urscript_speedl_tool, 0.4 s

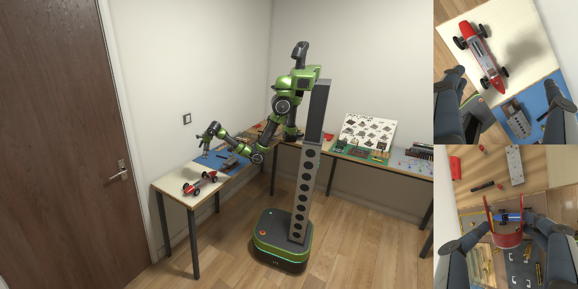R 544 814 2175, -4 88 48, 69 37 -62, 51, tips 0 -34 145, 12 34 147, -12 34 147. L -123 733 1452, -32 95 1, -29 -11 95, 126, tips 0 75 145, 12 -74 147, -12 -74 147. Base. Camera 1786, -1 42 91, 100 3 0

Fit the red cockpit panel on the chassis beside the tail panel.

speedl(in_tool([-0.197, -0.096, -0.067, 0.06, -0.25, 0.10]), a=5) # right
rq_move(182) # right
set_thumb([0.000, 0.000, 0.000]) # right
set_index([0.000, 0.000, 0.000]) # right
set_middle([0.000, 0.000, 0.000]) # right
speedl(in_tool([0.000, -0.001, 0.000, 0.00, 0.00, 0.00]), a=5) # left
rq_move(0) # left
set_thumb([0.000, 0.000, 0.000]) # left
set_index([0.000, 0.000, 0.000]) # left
set_middle([0.000, 0.000, 0.000]) # left
set_base([0.000, 0.000, 0.000])
